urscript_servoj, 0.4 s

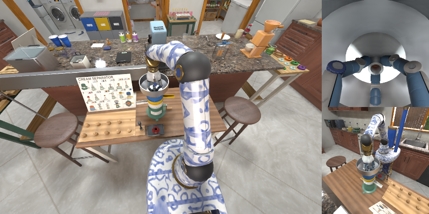R joints -5 31 14 83 -8 68 -43, 555 125 273, -1 0 -100, 46 89 -1, 20, tips 0 -17 146, 16 9 146, -16 10 146. Torso joints 576. Base. Head -6 54. Camera 13 143 801, 58 -7 -81, -11 -99 0
servoj([-0.0834, 0.5373, 0.2402, 1.4487, -0.1316, 1.1794, -0.7480])
rq_move(219)
set_thumb([0.000, -0.017, 0.146])
set_index([0.016, 0.009, 0.146])
set_middle([-0.016, 0.010, 0.146])
set_torso([0.576])
set_base([0.000, 0.000, 0.0000])
set_head([-0.1131, 0.9433])

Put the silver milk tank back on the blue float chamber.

servoj([-0.0830, 0.5221, 0.2430, 1.4121, -0.1271, 1.2310, -0.7519])
rq_move(208)
set_thumb([0.000, -0.021, 0.146])
set_index([0.019, 0.011, 0.146])
set_middle([-0.019, 0.011, 0.146])
